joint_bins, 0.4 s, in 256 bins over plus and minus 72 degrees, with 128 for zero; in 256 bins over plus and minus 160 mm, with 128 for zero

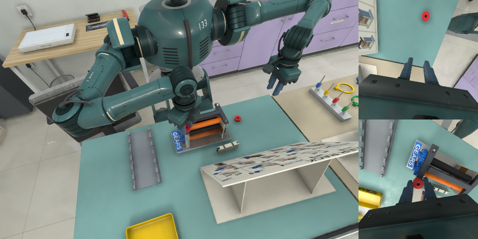R joints 86 34 -78 120 -88 100 -128, 357 -93 152, 0 0 -100, -56 83 0, 27. L joints 126 76 -120 135 -80 88 -37, 311 286 152, 0 0 -100, -100 7 0, 29. Torso joints 386. Base. Camera 690 -193 661, -59 14 -80, 32 95 -7

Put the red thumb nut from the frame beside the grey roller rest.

127 128 130 128 128 129 73 53 128 128 128 128 128 128 128 66 128 128 128 128
